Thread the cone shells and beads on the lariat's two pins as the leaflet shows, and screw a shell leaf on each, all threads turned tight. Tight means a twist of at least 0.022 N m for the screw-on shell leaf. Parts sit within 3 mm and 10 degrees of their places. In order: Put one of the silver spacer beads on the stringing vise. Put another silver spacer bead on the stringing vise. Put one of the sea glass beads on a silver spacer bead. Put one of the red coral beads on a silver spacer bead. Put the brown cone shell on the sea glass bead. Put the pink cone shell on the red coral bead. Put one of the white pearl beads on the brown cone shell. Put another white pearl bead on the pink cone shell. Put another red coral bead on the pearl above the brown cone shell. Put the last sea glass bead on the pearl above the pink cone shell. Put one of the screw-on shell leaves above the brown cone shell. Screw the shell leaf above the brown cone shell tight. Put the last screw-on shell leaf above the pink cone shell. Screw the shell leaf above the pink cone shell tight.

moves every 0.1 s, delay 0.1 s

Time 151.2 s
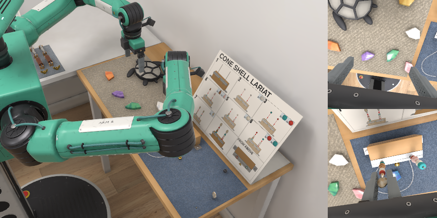C544 R510724485500600499546500411017e503653394 L471707535500600500551500414110e409664603

hold
hold
R499499500500500500537
hold
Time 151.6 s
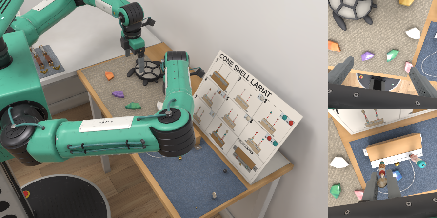C544 R510724485500600499543499410017e503653394 L471707535500600500551500414110e409664603

hold
hold
R499498499
R499492499
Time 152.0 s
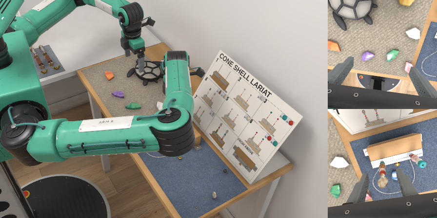C544 R510724486500600499543499410054e503653394 L471707535500600500551500414110e409664603

R499484499
R500472497
R502464492501499500500
R508468478e494489480
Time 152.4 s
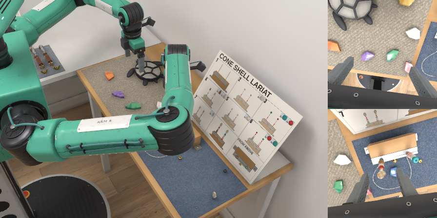C544 R510715485500600500544499410054e502650393 L471707535500600500551500414110e409664603

R513479463500499500500e492493468
R517491455e492502462
R519499452500499500500e491508460
R519506452e490511462
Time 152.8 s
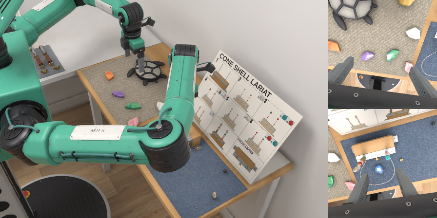C544 R517708468501600500545500411054e499648379 L471707535500600500551500414110e409664603

R519509452499499500500e490513465
R518511453499498500500e489514466
R518514454e488515468
R518517454e487515470
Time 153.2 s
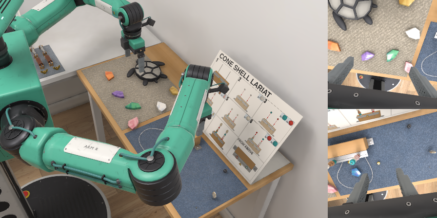C544 R525713447500600500547500412054e493653361 L471707535500600500551500414110e409664603

R517518455500499500500e487513474
R517519457
R517521457500499500500
R516525459499499500500
